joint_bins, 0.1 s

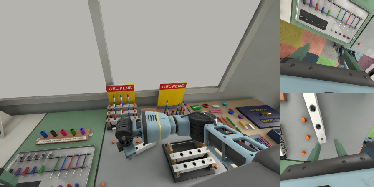R joints 73 18 -87 95 -117 87 -24, 400 -38 59, 0 -1 -100, -98 -19 0, 46. L joints 108 83 -98 128 -91 88 -135, 327 382 237, 1 0 -100, 0 -100 0, 110. Torso joints 502. Base. Head -16 36. Camera 119 -24 648, 78 -22 -59, -27 -96 0

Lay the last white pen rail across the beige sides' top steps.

129 130 129 130 129 129 127 107 128 128 128 128 128 128 128 255 128 128 128 128 128 128
